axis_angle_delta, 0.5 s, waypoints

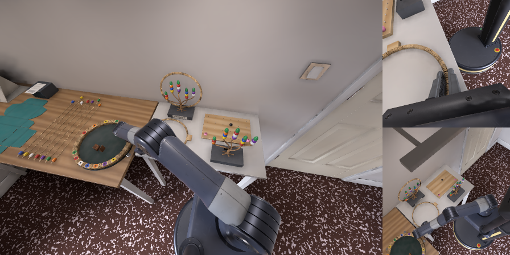R 309 414 16, -5 -71 -70, -100 7 0, 11. Base. Camera 12 170 714, 58 12 -81, 20 -98 0

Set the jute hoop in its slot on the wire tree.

position: 0.3 -1.1 3.1; rotation: 0.64 -0.59 -0.50 4.0; gripper: 0.0
base: 0.0 0.0 0.0
